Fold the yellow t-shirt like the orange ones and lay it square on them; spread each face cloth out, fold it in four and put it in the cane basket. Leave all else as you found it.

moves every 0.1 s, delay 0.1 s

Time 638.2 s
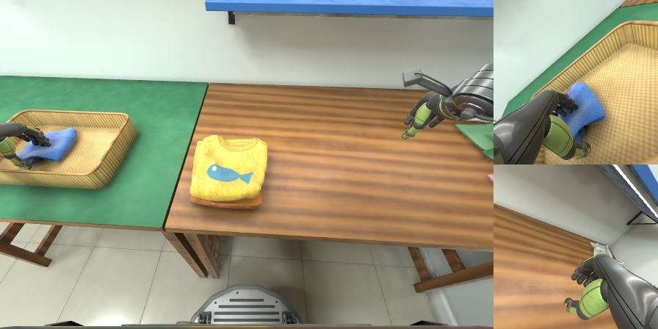C552 R604593349500599513554489584035t515522624i521572626m504572626r488572622l472575609e630542255 L348615347500600505495505400066t515493624i521413625m504413625r487413622l473411609e367558249 E500552

L500499498
hold
hold
L501499499
L501499498
hold
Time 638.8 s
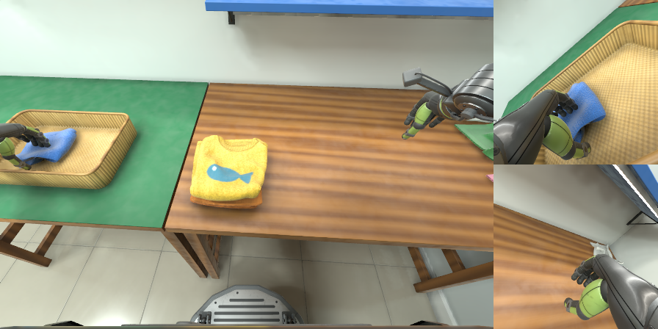C552 R604593349500599513554489584035t515522624i521572626m504572626r488572622l472575609e630542255 L348615346500600505495505400066t515493624i521413625m504413625r487413622l473411609e367558249 E500552

hold
L500498498
hold
L501499498
hold
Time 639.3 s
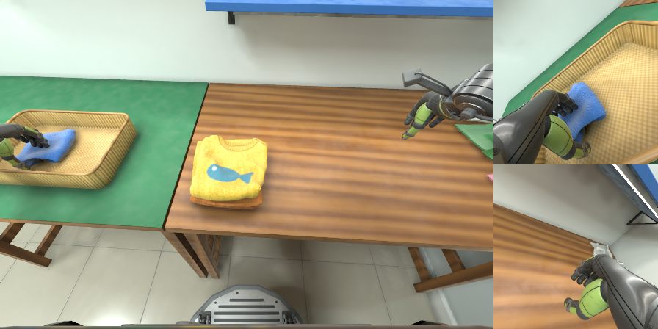C552 R604593349500599513554489584035t515522624i521572626m504572626r488572622l472575609e630542255 L348615345500600505495505400066t515493624i521413625m504413625r487413622l473411609e367557248 E500552

hold
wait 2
L500495499
L500490498498500500500
L500485497497500500500
L500482497497500500500
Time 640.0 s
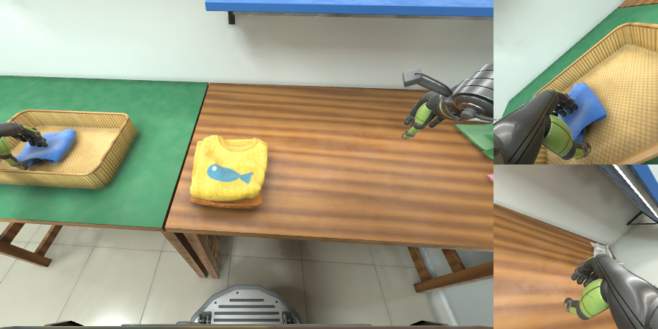C552 R604593349500599513554489583035t515522624i521572626m504572626r488572622l472575609e630542255 L348613345500600503495503400066t515493624i521413625m504413625r487413622l473411609e367557248 E500552

L500480498
L500481499499500501500
L500481499
L501480500
L501480500
